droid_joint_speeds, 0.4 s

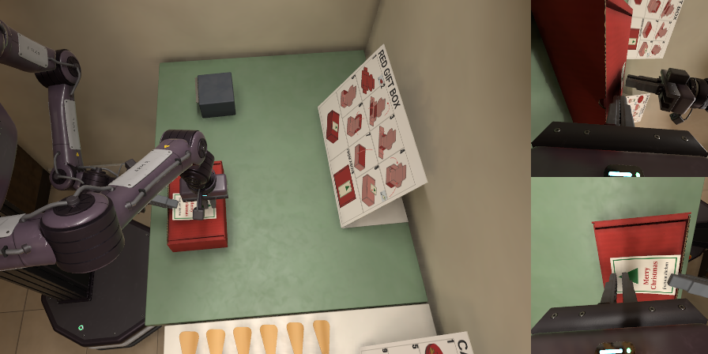R joints 92 1 -125 73 -57 11 75, 501 3 97, 0 0 -100, -100 0 0, 9. L joints 13 29 -95 96 70 -15 -60, 404 13 89, 94 -27 -21, 21 0 98, 0. Torso joints 828. Base. Camera 615 -415 1055, 4 45 -89, 100 -9 0

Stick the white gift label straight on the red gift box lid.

[0.00, 0.00, 0.00, 0.00, 0.00, 0.00, 0.00, 0.92, 0.01, 0.00, 0.01, -0.01, -0.01, 0.00, 0.01, 1.00, 0.000, 0.000, 0.000, 0.000]
